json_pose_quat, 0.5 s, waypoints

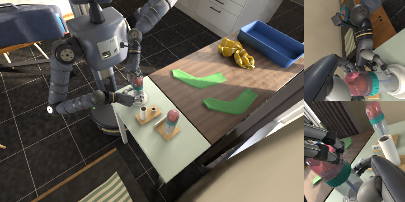R 397 -1 77, -24 90 -37, 97 26 0, 52, tips 15 13 124, 24 80 126, 6 79 125, -10 43 56, -22 41 51. L 392 6 166, 47 16 -87, -32 95 0, 49, tips 12 -13 124, 24 -78 125, 6 -77 125, -10 -43 56, -22 -42 51. Base. Camera 868 -313 825, -41 38 -83, 62 78 5
{"right": {"position": [0.397, -0.001, 0.077], "rotation": [0.446, -0.506, -0.656, -0.340], "gripper": 0.052, "thumb": [0.015, 0.013, 0.124], "index": [0.024, 0.080, 0.126], "middle": [0.006, 0.079, 0.125], "ring": [-0.010, 0.043, 0.056], "little": [-0.022, 0.041, 0.051]}, "left": {"position": [0.392, 0.006, 0.166], "rotation": [0.252, -0.159, 0.954, 0.040], "gripper": 0.049, "thumb": [0.012, -0.013, 0.124], "index": [0.024, -0.078, 0.125], "middle": [0.006, -0.077, 0.125], "ring": [-0.010, -0.043, 0.056], "little": [-0.022, -0.042, 0.051]}, "base": [0.000, 0.000, 0.000]}

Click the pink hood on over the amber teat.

{"right": {"position": [0.397, -0.001, 0.078], "gripper": 0.036, "thumb": [0.016, 0.028, 0.122], "index": [0.024, 0.072, 0.125], "middle": [0.006, 0.071, 0.124], "ring": [-0.010, 0.043, 0.055], "little": [-0.021, 0.041, 0.051]}, "left": {"position": [0.392, 0.007, 0.170], "rotation": [0.252, -0.159, 0.954, 0.043], "gripper": 0.034, "thumb": [0.016, -0.047, 0.115], "index": [0.022, -0.061, 0.122], "middle": [0.006, -0.061, 0.120], "ring": [-0.011, -0.043, 0.056], "little": [-0.021, -0.042, 0.051]}}
